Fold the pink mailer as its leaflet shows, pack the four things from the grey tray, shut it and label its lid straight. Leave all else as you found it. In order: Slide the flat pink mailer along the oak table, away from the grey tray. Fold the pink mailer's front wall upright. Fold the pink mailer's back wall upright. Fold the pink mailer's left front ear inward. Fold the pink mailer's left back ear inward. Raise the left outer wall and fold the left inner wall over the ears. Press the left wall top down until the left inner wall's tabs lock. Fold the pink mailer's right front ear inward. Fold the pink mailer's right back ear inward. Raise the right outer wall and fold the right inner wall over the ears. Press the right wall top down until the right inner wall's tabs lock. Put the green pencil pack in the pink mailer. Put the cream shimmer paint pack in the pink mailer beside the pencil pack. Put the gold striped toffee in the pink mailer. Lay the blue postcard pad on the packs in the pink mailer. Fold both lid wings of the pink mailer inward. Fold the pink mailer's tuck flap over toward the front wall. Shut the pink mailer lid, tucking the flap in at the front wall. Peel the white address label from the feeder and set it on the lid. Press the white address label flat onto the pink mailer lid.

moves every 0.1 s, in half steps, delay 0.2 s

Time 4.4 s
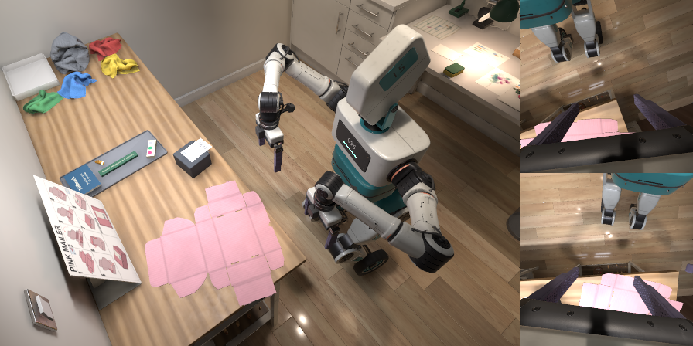C554 R505739441500600500539500408128e517684514 L544755373500600500539500408128e604700329

hold
R500496500 L500496500
R500482500e500482500 L500482500e500482500
R500466500e500464500 L500466500e500464500
R500454500e500456500 L500454500e500456500
R500448500e502456498 L500448500e500456502
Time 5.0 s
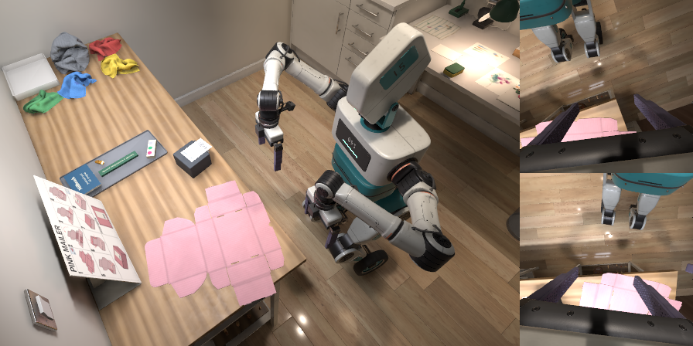C554 R505736440500600500539500408128e517683514 L544752373500600500539500408128e604699329

R500454500e502458498 L500454500e500458502
R500460500e500460500 L500460500e500460500
R500460500e500460500 L500460500e500460500
R500460500e500460500 L500460500e500460500
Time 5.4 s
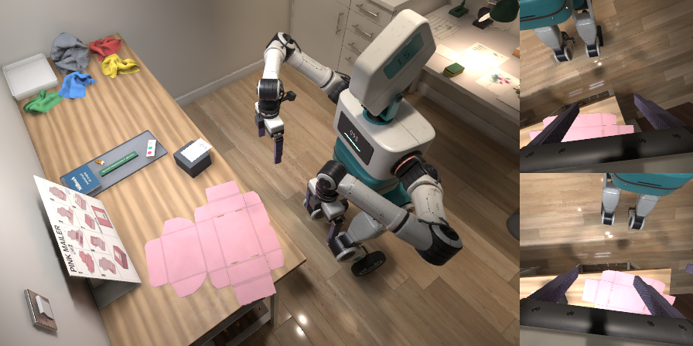C554 R505726441500600500539500408128e518673514 L545742373500600500539500408128e605689330

R500464500e498462500 L500464500e500462500
R500474500e496464502 L500474500e500466498
Le500482498
hold
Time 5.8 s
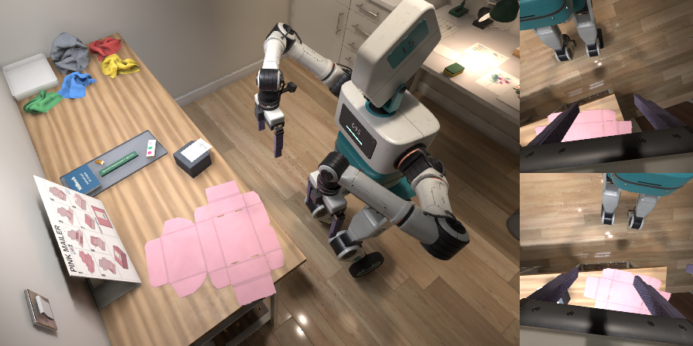C554 R505718441500600500539500408128e517665514 L544733373500600500539500408128e604680330

hold
hold
hold
B501500499
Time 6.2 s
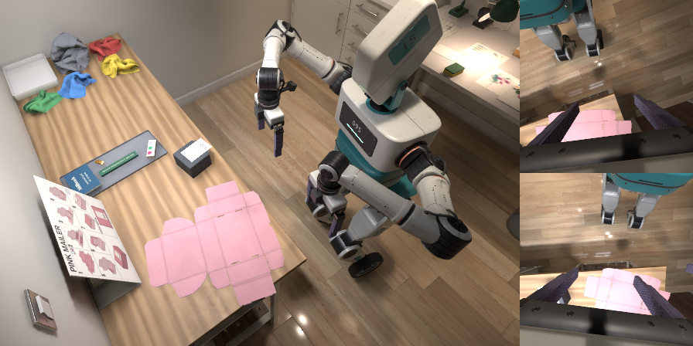C554 R505717441500600500539500408128e517662514 L544733373500600500539500408128e604678329

B505500493
B514500482
B524499469
B534499457
R496502502 L496500502 B542498446
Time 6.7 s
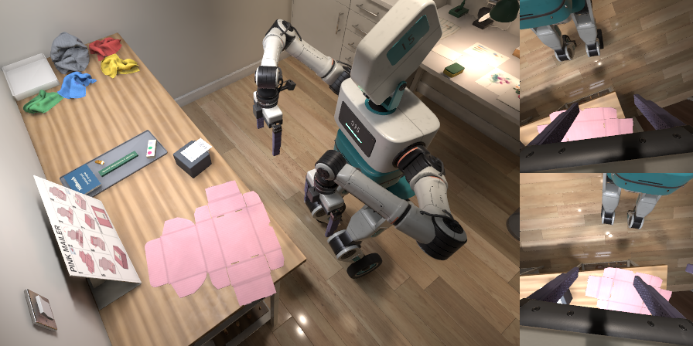C554 R503717442500600500536500407128e516662515 L540733374500600500536500407128e599678329

B549497437
B554497431
B557496427
L498500500 B558496425
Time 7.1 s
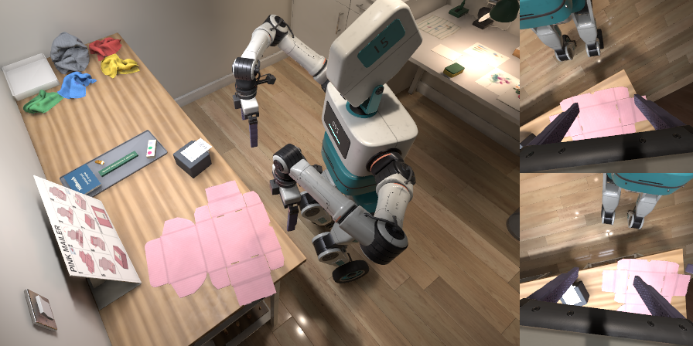C554 R488717452500600500524500403128e510662525 L516733379500600500524500403128e562678327

B557496426
L500500502 B555496429
B551496434
B545497441
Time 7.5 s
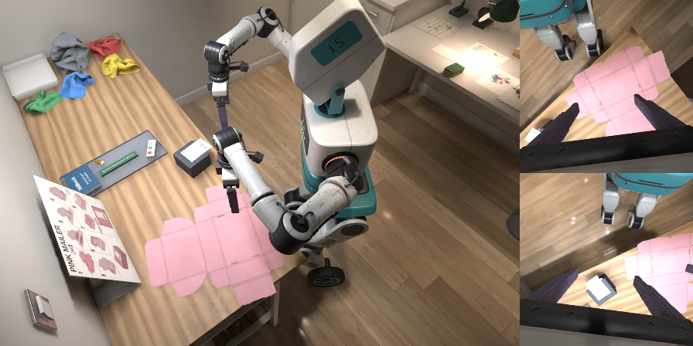C554 R463717477500600500499500400128e503662539 L471733399500600500499500400128e509678335

B538498450
B529499461
L502498498 B520500474
L504498496 B510500487
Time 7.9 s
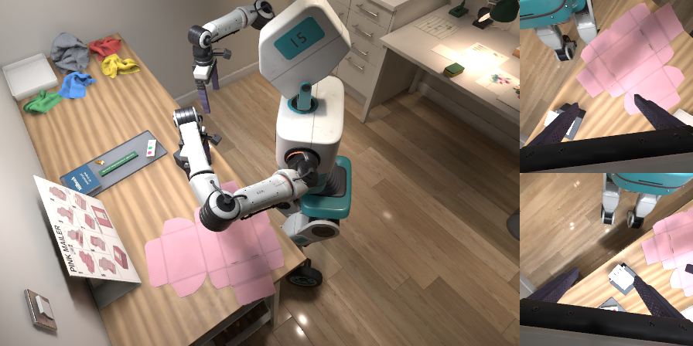C554 R450717496500600499482500402128e500662552 L446733418500600500482500402128e469678351

R502498496
hold
hold
hold
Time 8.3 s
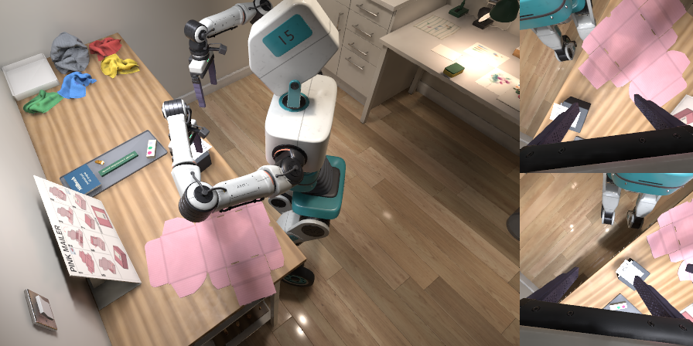C554 R446717504500600500475500403128e500662556 L437733427500600500475500403128e459678356

hold
B500500503
B500500509
B500500519
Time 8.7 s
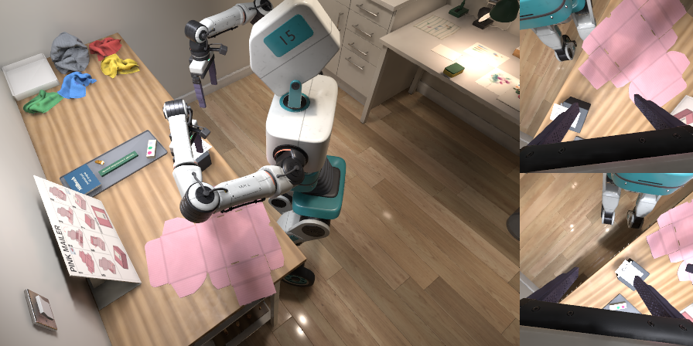C554 R447717504500600500476500403128e500662556 L437733426500600500476500403128e459678356

B500500528
R500500498 L500500498 B500500537
R500500498 B500500546
B500500554
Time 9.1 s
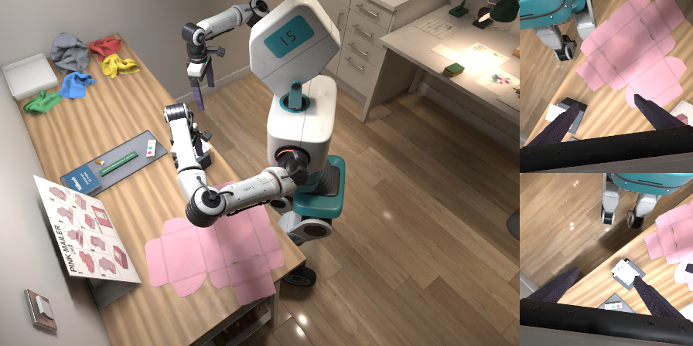C554 R444717499500600500481500402128e495662553 L439733421500600500481500402128e464678351

L500500498 B500500560
R500500498 B500500565
B500500571
L502500500 B500500575
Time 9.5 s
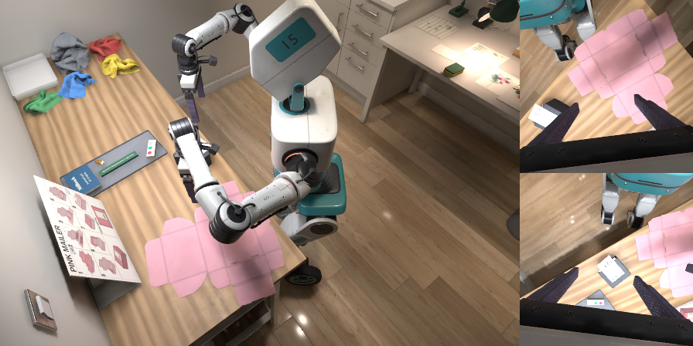C554 R439717485500600500494500400128e479662544 L444733407500600500494500400128e482678340

B500500578
B500500580
B500500580
B500500580
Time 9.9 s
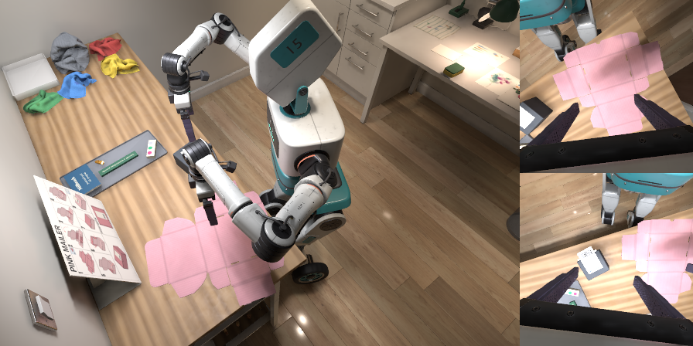C554 R434717457500600500519500402128e460662527 L459733383500600500519500402128e509678328

B500500578
B500500575
L500500500 B500500571
B500500567
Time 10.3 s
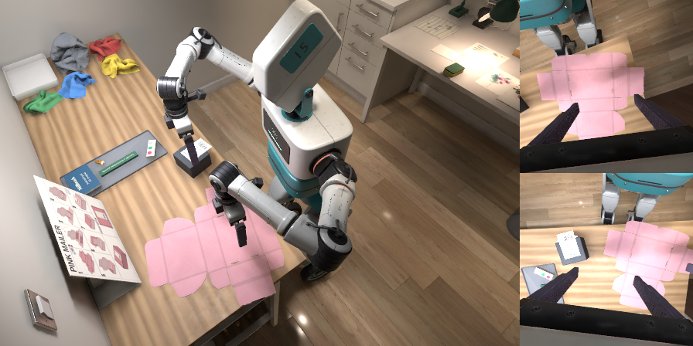C554 R436717430500600500543500409128e445662504 L478733364500600500543500409128e540678323

B500500561
B500500554
B500500547
B500500539
